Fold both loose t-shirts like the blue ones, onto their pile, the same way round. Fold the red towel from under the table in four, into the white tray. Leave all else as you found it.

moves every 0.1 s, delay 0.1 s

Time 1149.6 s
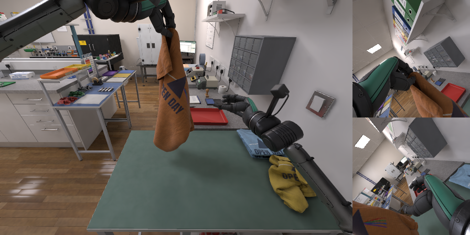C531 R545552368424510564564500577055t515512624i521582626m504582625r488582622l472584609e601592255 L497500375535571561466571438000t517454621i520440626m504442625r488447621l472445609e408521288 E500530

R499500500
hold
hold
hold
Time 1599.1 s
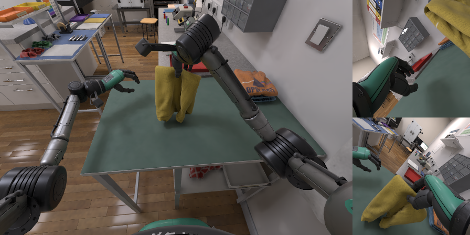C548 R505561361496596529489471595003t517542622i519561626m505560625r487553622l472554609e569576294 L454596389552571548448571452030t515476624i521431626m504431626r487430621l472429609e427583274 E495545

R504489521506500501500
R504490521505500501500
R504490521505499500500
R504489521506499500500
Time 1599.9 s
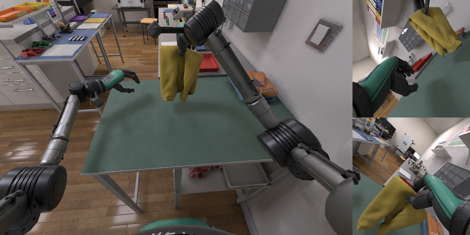C548 R508552379494590543488457589003t517542622i519561626m505560625r487553622l472554609e570572297 L454596389552571548448571452030t515476624i521431626m504431626r487430621l472429609e427583274 E495545

R502494511504500501500
hold
R500499500
hold
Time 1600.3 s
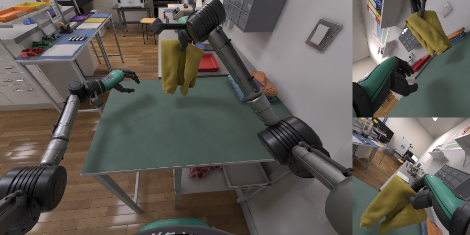C548 R509550384493588547488453587003t517542622i519561626m505560625r487553622l472554609e570571298 L454596389552571548448571452030t515476624i521431626m504431626r487430621l472429609e427583274 E495545

hold
hold
hold
hold
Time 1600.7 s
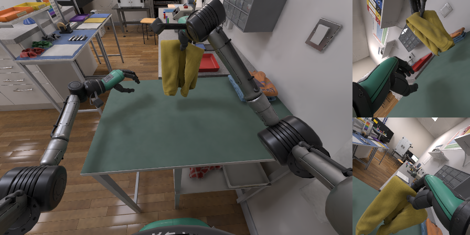C548 R509550384493588547488453587003t517542622i519561626m505560625r487553622l472554609e570571298 L454596389552571548448571452030t515476624i521431626m504431626r487430621l472429609e427583274 E495545

hold
hold
hold
hold
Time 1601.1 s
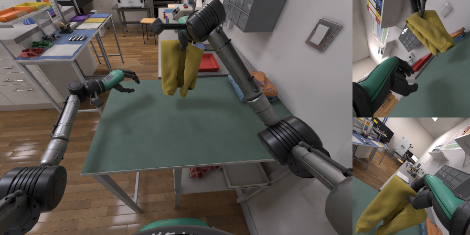C548 R509550384493588547488453587003t517542622i519561626m505560625r487553622l472554609e570571298 L454596389552571548448571452030t515476624i521431626m504431626r487430621l472429609e427583274 E495545

hold
hold
hold
hold
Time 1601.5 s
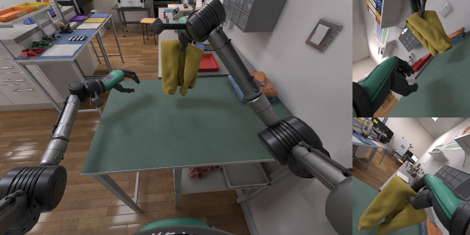C548 R509550384493588547488453587003t517542622i519561626m505560625r487553622l472554609e570571298 L454596389552571548448571452030t515476624i521431626m504431626r487430621l472429609e427583274 E495545

hold
hold
hold
hold
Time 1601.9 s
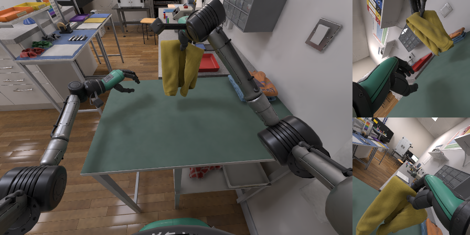C548 R509550384493588547488453587003t517542622i519561626m505560625r487553622l472554609e570571298 L454596389552571548448571452030t515476624i521431626m504431626r487430621l472429609e427583274 E495545

hold
hold
hold
hold
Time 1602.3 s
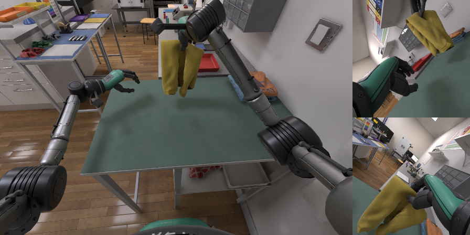C548 R509550384493588547488453587003t517542622i519561626m505560625r487553622l472554609e570571298 L454596389552571548448571452030t515476624i521431626m504431626r487430621l472429609e427583274 E495545

hold
hold
hold
hold
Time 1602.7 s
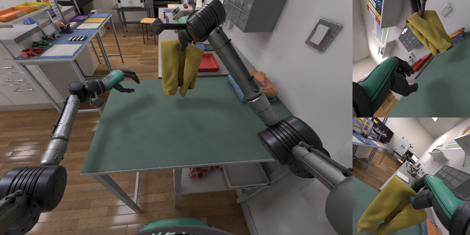C548 R509550384493588547488453587003t517542622i519561626m505560625r487553622l472554609e570571298 L454596389552571548448571452030t515476624i521431626m504431626r487430621l472429609e427583274 E495545

hold
hold
hold
hold
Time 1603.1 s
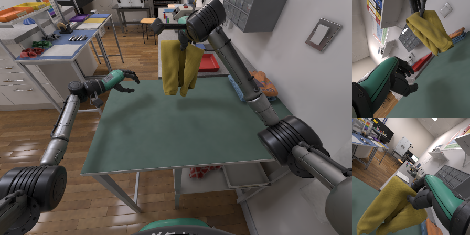C548 R509550384493588547488453587003t517542622i519561626m505560625r487553622l472554609e570571298 L454596389552571548448571452030t515476624i521431626m504431626r487430621l472429609e427583274 E495545

hold
hold
hold
hold
